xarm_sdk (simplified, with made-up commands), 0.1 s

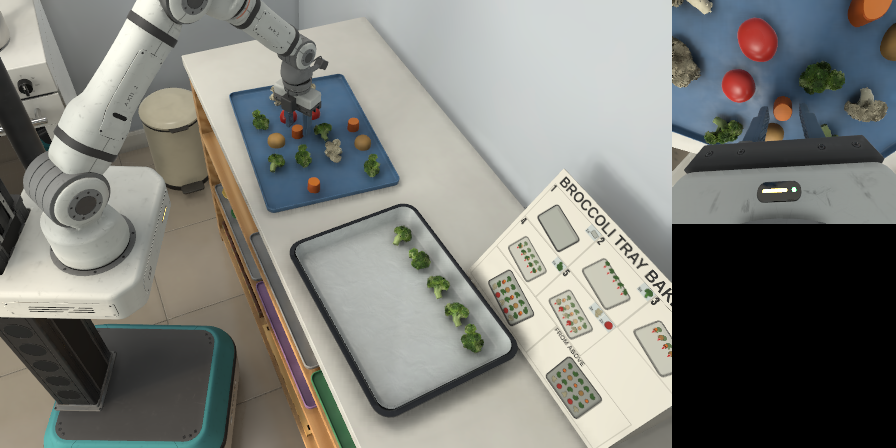R 453 416 37, 0 0 -100, 81 -58 0, 43. Base. Camera 514 -705 1030, 3 63 -78, 100 0 4
arm.set_servo_cartesian([452.7, 416.2, 37.0, 180.0, 0.0, 54.5])
arm.set_gripper_position(335)
base.move(0.0, 0.0, 0.0)

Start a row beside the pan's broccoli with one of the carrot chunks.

arm.set_servo_cartesian([452.8, 416.3, 24.7, 180.0, -0.1, 54.5])
arm.set_gripper_position(196)
base.move(-0.2, 0.0, 0.0)
